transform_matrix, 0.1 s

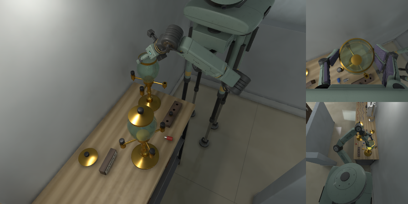R 564 -155 343, -19 -64 -74, -96 27 1, 92. Base. Camera 1170 336 922, -52 -40 -76, -60 80 -1
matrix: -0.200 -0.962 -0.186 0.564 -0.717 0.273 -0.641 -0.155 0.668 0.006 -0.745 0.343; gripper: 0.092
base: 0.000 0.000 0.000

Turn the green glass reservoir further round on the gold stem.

matrix: -0.398 -0.845 -0.358 0.566 -0.626 0.535 -0.567 -0.156 0.671 -0.002 -0.742 0.342; gripper: 0.082
